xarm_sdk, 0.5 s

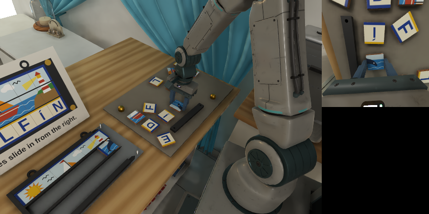R 393 -228 25, 0 0 -100, 99 -11 0, 49. Camera 189 395 626, 29 -66 -70, -87 -48 9
arm.set_servo_cartesian([393.2, -227.6, 24.7, -180.0, 0.2, 83.7])
arm.set_gripper_position(378)

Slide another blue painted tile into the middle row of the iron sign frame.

arm.set_servo_cartesian([407.9, -194.8, 61.9, -180.0, 0.2, 75.9])
arm.set_gripper_position(316)
